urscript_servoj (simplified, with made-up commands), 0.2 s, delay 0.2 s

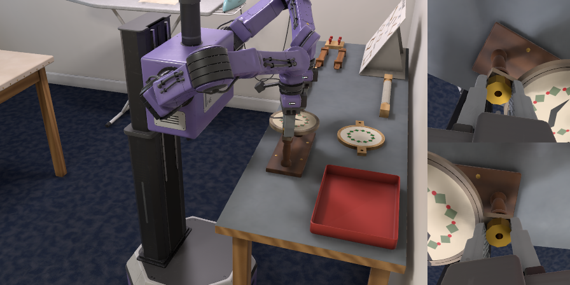R joints 131 32 64 119 94 88 -152, 389 -70 919, 0 0 -100, 36 -93 0, 30. L joints 136 43 59 126 -35 -89 118, 378 125 919, 0 0 -100, 37 -93 0, 30. Torso joints 632. Base. Camera 682 -1299 1598, -35 79 -50, 92 39 -2
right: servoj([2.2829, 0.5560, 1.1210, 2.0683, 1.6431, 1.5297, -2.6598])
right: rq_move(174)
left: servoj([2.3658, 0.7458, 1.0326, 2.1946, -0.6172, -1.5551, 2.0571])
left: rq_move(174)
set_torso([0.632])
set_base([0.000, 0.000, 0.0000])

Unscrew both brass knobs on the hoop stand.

right: servoj([2.2847, 0.5546, 1.1227, 2.0661, 1.6461, 1.5324, -2.6622])
right: rq_move(142)
left: servoj([2.3653, 0.7453, 1.0353, 2.1902, -0.6125, -1.5602, 2.0494])
left: rq_move(142)
